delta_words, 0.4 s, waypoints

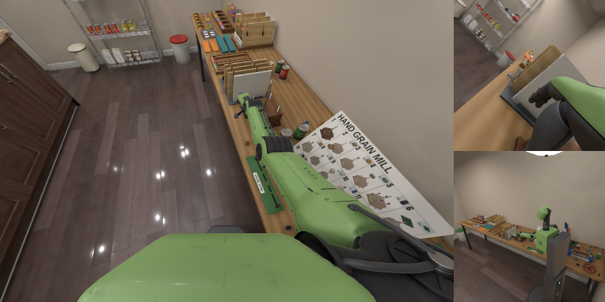R 93 605 674, 10 92 38, -28 -34 90, 96, tips 17 -12 123, 24 106 124, 7 106 125, -10 40 66. Base. Head 0 58. Camera 663, 0 85 53, 100 0 0

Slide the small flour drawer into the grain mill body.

R left 24 up 58 near 6 tipaway 0t498499500i500499500m500500500r500500500 B500500500
